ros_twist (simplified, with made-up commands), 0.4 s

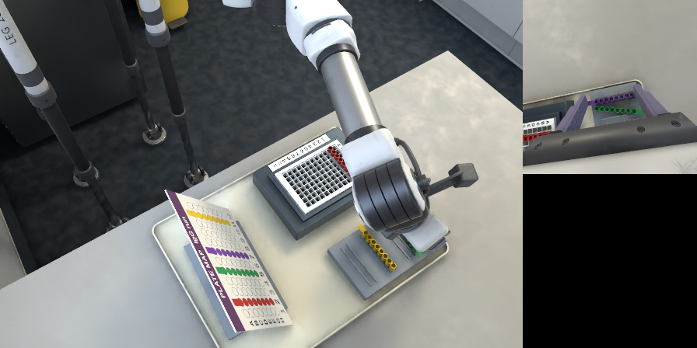R 899 169 41, 5 53 -85, 99 -11 0, 82. Camera 988 -215 679, -40 33 -85, 63 78 0

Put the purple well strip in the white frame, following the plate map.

twist: {linear: {x: 0.000, y: 0.000, z: 0.028}, angular: {x: 0.00, y: 0.00, z: 0.00}}
gripper: {position: 0.078}
